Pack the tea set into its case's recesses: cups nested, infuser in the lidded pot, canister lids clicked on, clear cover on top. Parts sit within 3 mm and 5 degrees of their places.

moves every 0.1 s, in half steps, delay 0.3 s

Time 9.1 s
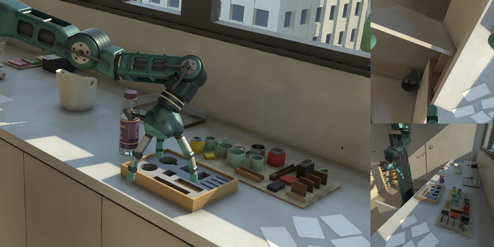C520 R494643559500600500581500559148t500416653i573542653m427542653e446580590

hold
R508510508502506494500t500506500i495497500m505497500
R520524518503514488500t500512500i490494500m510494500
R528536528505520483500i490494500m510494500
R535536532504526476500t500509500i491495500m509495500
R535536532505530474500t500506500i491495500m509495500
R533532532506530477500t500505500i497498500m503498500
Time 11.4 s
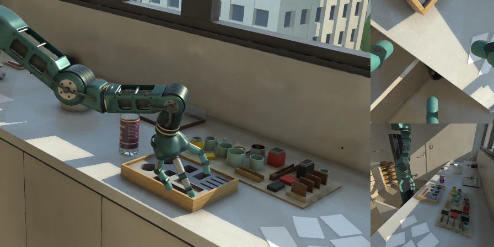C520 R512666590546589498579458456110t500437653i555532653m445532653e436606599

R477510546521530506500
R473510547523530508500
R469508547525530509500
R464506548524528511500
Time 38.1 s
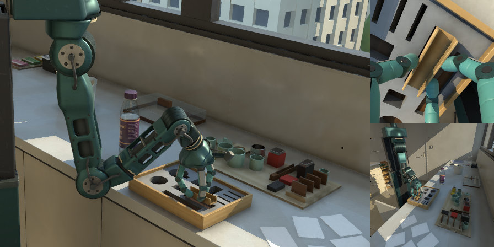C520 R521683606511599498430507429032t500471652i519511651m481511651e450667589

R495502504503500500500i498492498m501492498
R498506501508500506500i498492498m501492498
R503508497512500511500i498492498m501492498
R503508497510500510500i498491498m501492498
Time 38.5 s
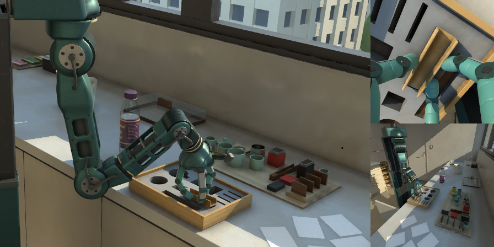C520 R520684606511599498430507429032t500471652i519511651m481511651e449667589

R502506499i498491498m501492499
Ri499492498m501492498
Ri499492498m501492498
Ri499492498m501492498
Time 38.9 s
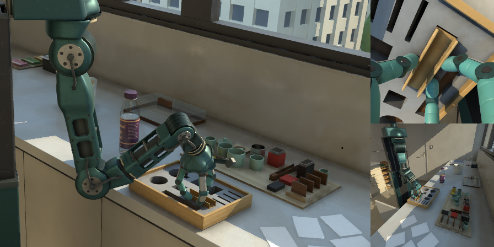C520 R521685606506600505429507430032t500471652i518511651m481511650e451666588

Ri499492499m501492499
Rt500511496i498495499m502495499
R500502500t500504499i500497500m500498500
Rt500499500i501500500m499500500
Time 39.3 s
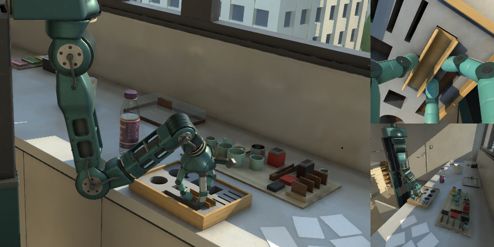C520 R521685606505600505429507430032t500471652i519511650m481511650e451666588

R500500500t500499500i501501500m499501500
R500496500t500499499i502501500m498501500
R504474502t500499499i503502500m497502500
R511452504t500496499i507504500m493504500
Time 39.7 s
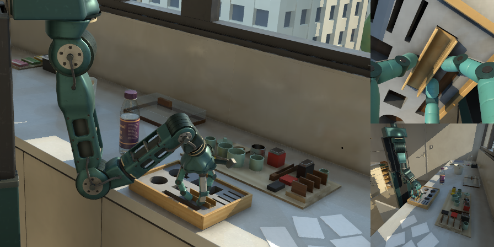C520 R521685606505600505429507430034t500469653i519511650m481511650e451666588

R541450516505498493500t500489500i514508501m487508501
R577466528510498490500t500485501i517510502m483510502
R602482536513498487500t500482501i519511502m482511502
R608492538514498486500t500485500i516509501m484509501
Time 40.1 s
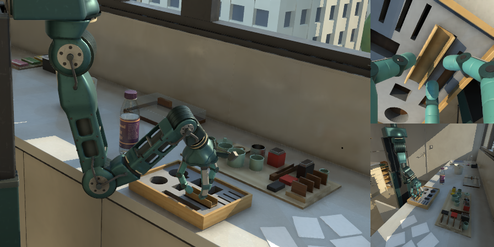C520 R524678607507600506430510430047t500464652i525515651m474515651e458665588

R608496538516498485500t500492500
R606496538516498485500
R606496538516500485500
R608498538516500485500
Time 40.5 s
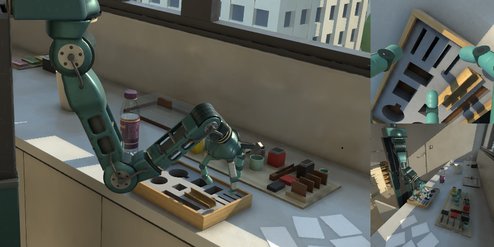C520 R546675615516597516432523430089t500446652i545526653m455526653e471660590

R610498540515500483500
R608498538515500483500
R608498538516500482500
R607498536517500483500
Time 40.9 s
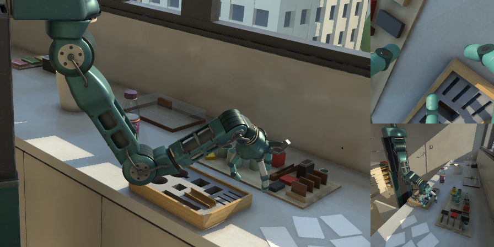C520 R569674624525593527436536433092t500446653i547527652m453527652e483654591

R602502536516500485500
R593510532513500487500
R565524522510502490500
R534534511
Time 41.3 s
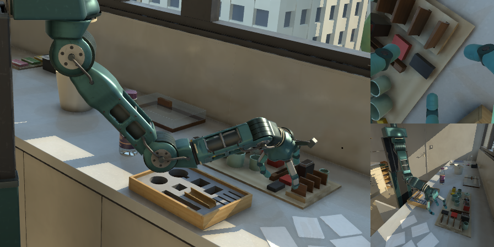C520 R591674632534586537440550437092t500446653i547527652m453527652e496643593

R511530504
R503510500500500497500
hold
hold
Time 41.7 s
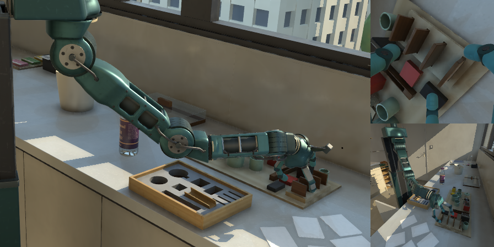C520 R601679635538583540442555440092t500446653i547527652m453527652e503636595

R500514500
R502528499
R502530499
R499524498
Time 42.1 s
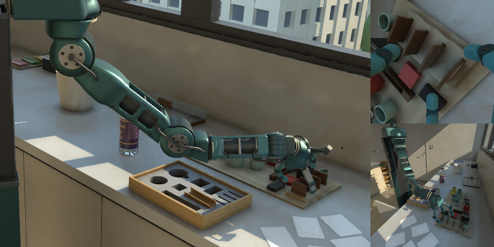C520 R601679635539583540443556440092t500446653i547527652m453527652e503636594

R499520498
R500518500
hold
hold
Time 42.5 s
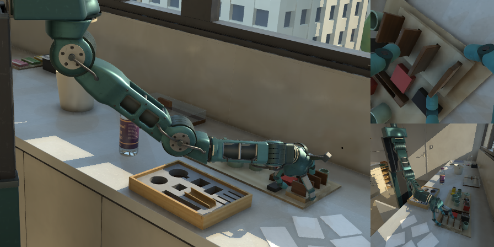C520 R601685635539583540443556440092t500446653i547527652m453527652e504635594

R500500500
hold
R500502500
R500506500
R498510501
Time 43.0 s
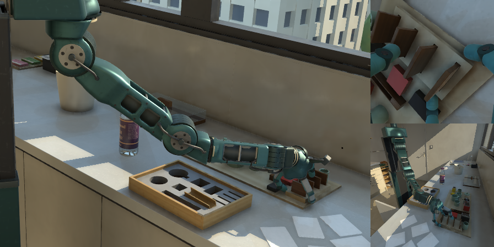C520 R601687635539583540443556440092t500446653i547527652m453527652e505634595

R497512500
R500500500
Rm498501501
hold
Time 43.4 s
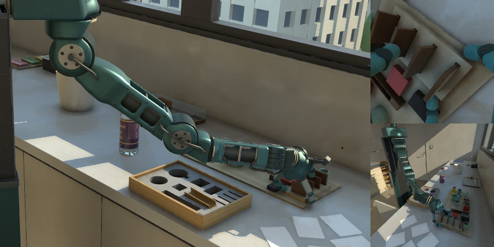C520 R601687635539583541443556440092t500446653i547527652m454527652e505634595

hold
hold
hold
Rt500499500i495497500
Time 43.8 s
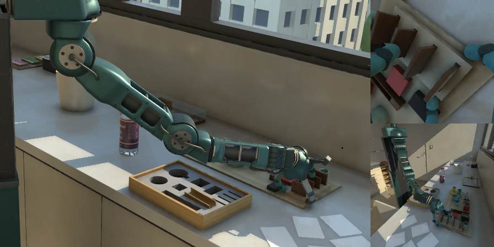C520 R601687635538583541443556440092t500446653i547527652m453527653e505634595

Ri486492500m508495500
Rm515491499
Rt500499500i490494500
Ri486492499
Ri485491498
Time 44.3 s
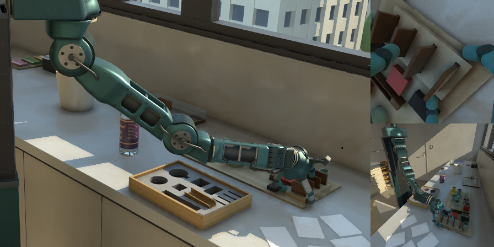C520 R601687635539583540443556440086t500445653i541524653m456525653e505634594

hold
R500500503
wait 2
R494502502
R487502500
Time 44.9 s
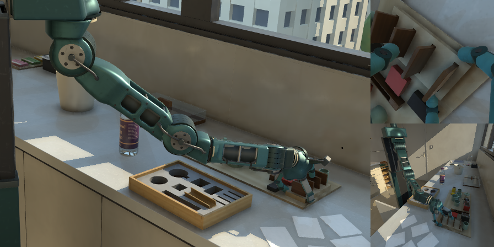C520 R601687635539583540443556440083t500444653i540523653m458524653e505634594

R476502499
R465502495
R454502491501502502500
R448504491
R443504490
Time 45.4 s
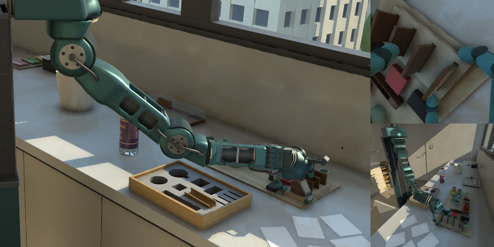C520 R599687635539583540443556440083t500444653i540523654m459524653e502638594

R441502488500502503500
R441502488
R446502490
R452502492
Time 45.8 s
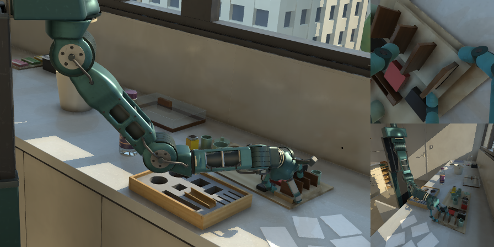C520 R588687632540583540442556441083t500444653i540523654m459524653e488651592

R461504493500500500500
R471504496
R479504496
hold
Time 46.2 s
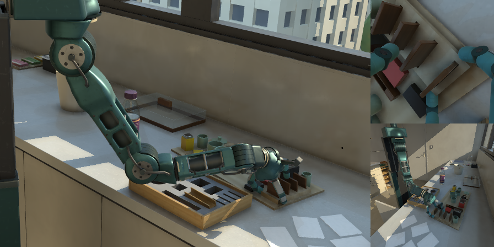C520 R578687630540583539441556442084t500444653i541524654m459524653e479657591

R493502501
hold
hold
Rt500496500i508504500m492504500
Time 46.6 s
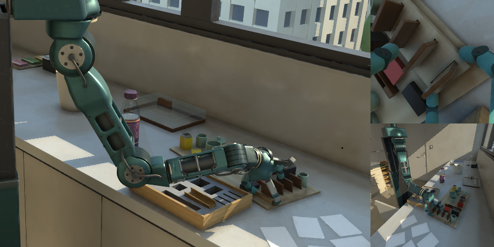C520 R576687629541583539441556442084t500444653i541524654m459524653e476658591

Ri514508499m486508499
Ri517510499m483510499
Ri517510498m483510498
Ri508504499m485509498
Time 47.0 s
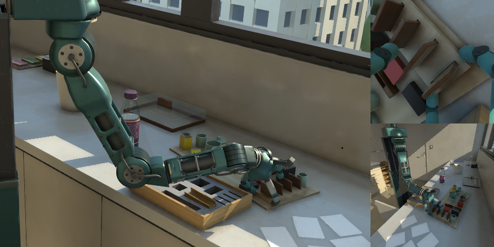C520 R575687630540583539441556442091t500442653i544526654m456526653e476658591

Ri495497501m489506499
Ri490494502m495503501
Ri490494501m502499502
Rm508495503
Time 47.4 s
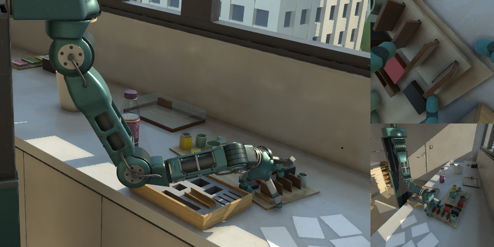C520 R575687630540583540441556442110t500441653i558533653m446531652e477658591

Rm512493502
Rm514492501
R504508499m515491499
R503504500m508496498
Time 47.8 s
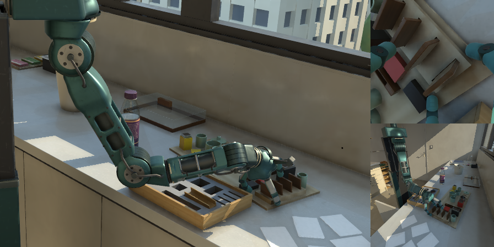C520 R574687630539583540441556442100t500440653i548528654m449530654e477658591

R500486500i501500501m497502498
R502466499i501500502m491505497
R504442499i500500501m489506498
R502436499i500500499
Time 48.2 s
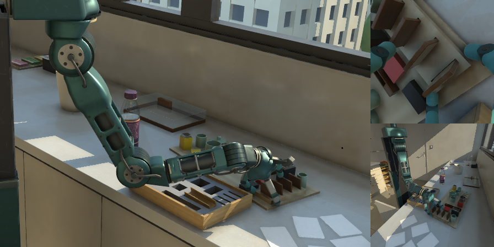C520 R574686630540583539441556441091t500440653i548528654m460523653e476658591

R500456500m498501500
Rm501500501
hold
Rt500503500i500500499m502499501
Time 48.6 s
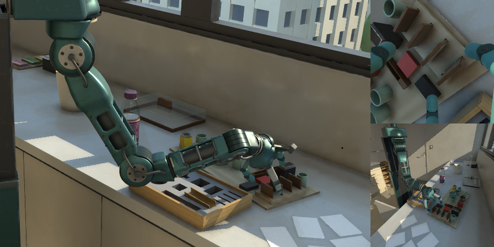C520 R575675629540583539441556442099t500440653i548527654m450529652e479657591

R509492514498502501500t500508500i495497499m506496500
R521480532497504503500t500513500i491495499m510494500
R536476556495506504500t500511500i490494500m510494500
R548482577497508505500t500511500i490494500m510494500
R555490589495508507500t500512500i491495500m509495500
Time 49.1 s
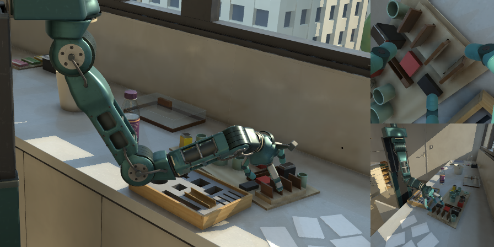C520 R576674631540583538440555442091t500445653i546526652m454527653e481655593

R557496593495510507500t500505499i494497499m506496499
R555498589494512505500t500501500i499500500m501500500
R550500583495510504500t500503500i498499500m502499500
R542500567497508503500t500512498i488493497m513493497
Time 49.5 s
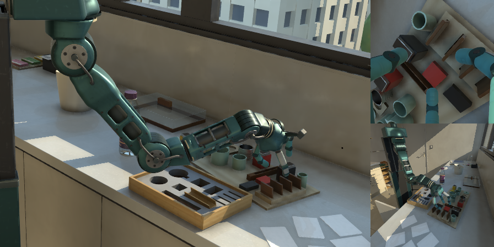C520 R585671645538586534436551443067t500458653i536521652m464521653e490648600

R531502547497508503500t500501500i500500501m501500500
R517502527t500500501i500500501m499500500
Rt500496501
R501500502
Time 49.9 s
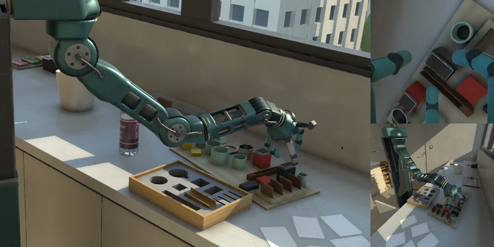C520 R596671663537589528429546446049t500466652i528516651m472516651e502632614

hold
R500500500
Rt500501500i498499500
R500514500i498499499m501500500
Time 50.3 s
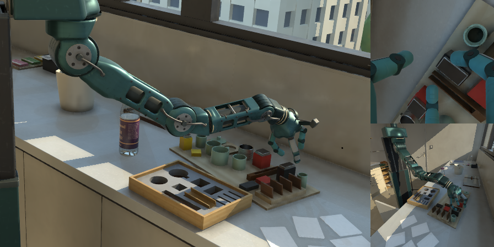C520 R598672665537589527428546447056t500463653i531518653m468518652e503630615

R499532498500502500500t500509498i488493496m510494497
R500540497t500503500i498499500m502499501
R500538500t500506499i493496499m506496499
R500528500t500498501i504502502m498501502
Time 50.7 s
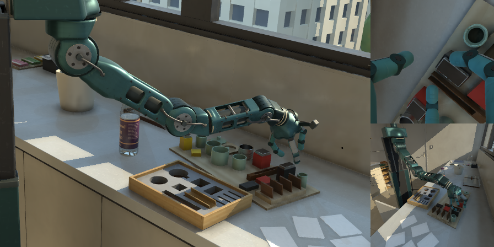C520 R597675665537589527428546448051t500465652i528516652m470517652e503630615

R500522500
R500512500t500498501m498501501
hold
hold
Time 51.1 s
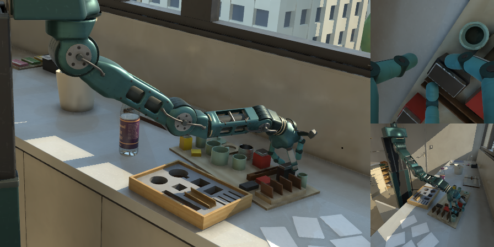C520 R597681665537589526428546448044t500469652i525514652m473515652e503629615

hold
Rt500504500i496498500m504498500
Rt500510500i491495500m509495500
Rt500502499i497498499m503498499
Rt500507498i492495497m508495497
Rt500510495i486492493m514492493
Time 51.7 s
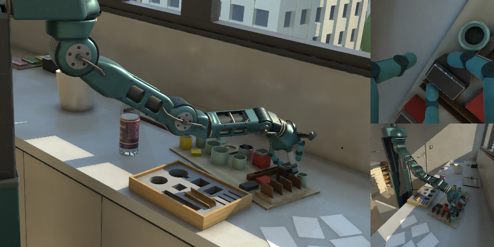C520 R597682665537589526428546448045t500469653i526515653m473515653e503629615

Rt500516494i480489490m519489490
Rt500511495m518489491
Rt500505498i482490491
hold
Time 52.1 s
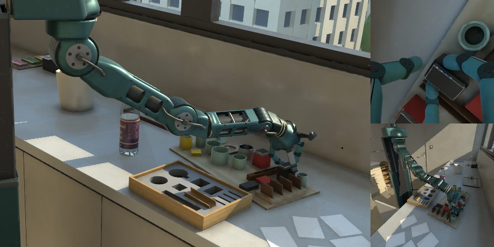C520 R597682665537589526428546448031t500480650i522512652m478513652e503629615

hold
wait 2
R493478495
R483458488500498500500
R457458473500496500500
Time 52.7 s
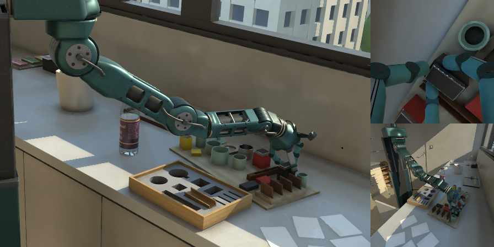C520 R597682665537589526428546448025t500487647i521512651m478512651e503629615

R434470461500494500500
R418480451498494501500
R412482446498492501500
R409486442501492502500
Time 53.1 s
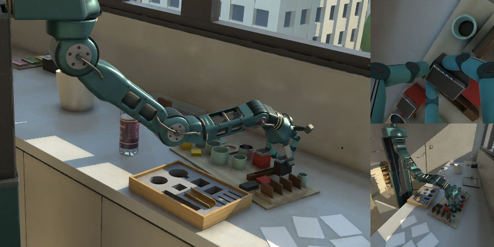C520 R591675661537589527429546446025t500487647i521512651m478512651e498636613

R408488444501492502500
R408488444498492501500
R408488444498492501500
R408490444500492503500
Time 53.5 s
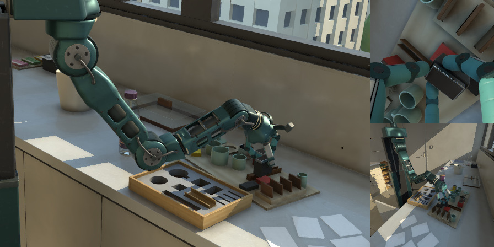C520 R571671649535589529432546443025t500487647i521512651m478512651e481654602

R408494444501492502500
R413502447
R421512451498494501500
R438518463
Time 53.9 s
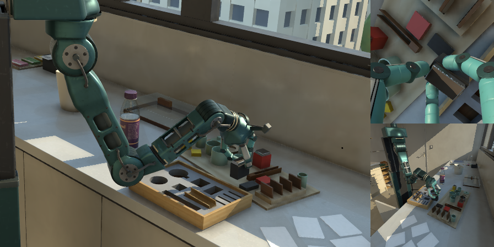C520 R551668637534589531435546439025t500487647i521512651m478512651e467662595

R456522474501496502500
R476518486501498502500
R492508494
hold
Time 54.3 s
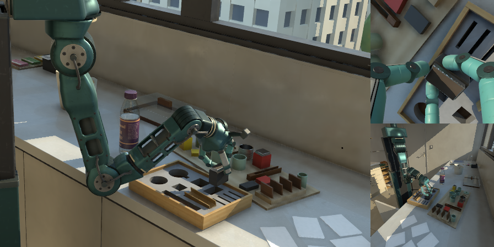C520 R538671629533589532437546437025t500487647i521512651m478512651e456665591

hold
hold
R502504499505500503500
R503506495512502508500
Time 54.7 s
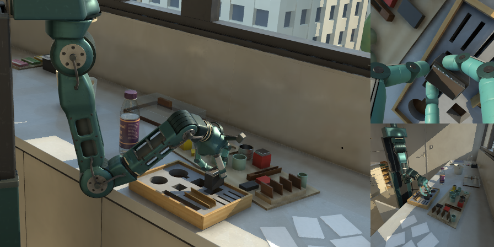C520 R536673628532589532437546437025t500487647i521512651m478512651e452666590

R505508491518502509500
R504510492514502507500
R500512497
R499510498
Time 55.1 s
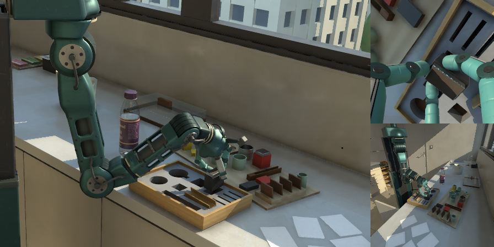C520 R537674627529588539435547441025t500487647i521512651m478512651e453666589

R499506496
R499504496496500498500
R498504504486500496500
R498506510483500495500
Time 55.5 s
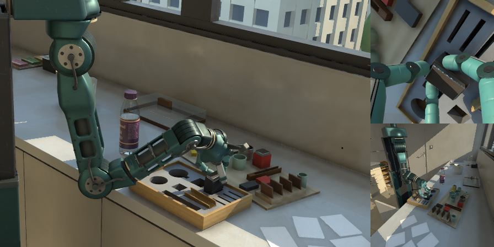C520 R537676626528587541434548443025t500487647i521512651m478512651e452666588

R498508510486500496500
R498508507489500496500
R498510504493500498500
R500510500
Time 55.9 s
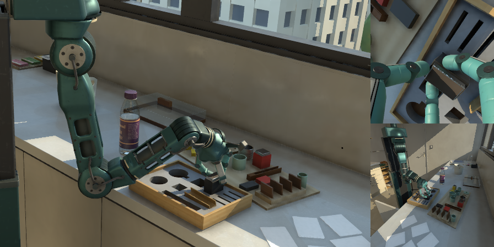C520 R537677627530590532435544438025t500487647i521512651m478512651e451666589

R500512500
R500512500
R498512501
R500512500
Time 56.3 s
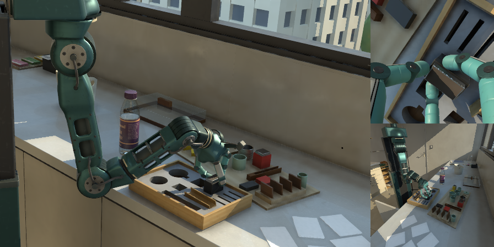C520 R536679628531590530435543437025t500487647i521512651m478512651e450667590

R500510500
R500506500
hold
hold
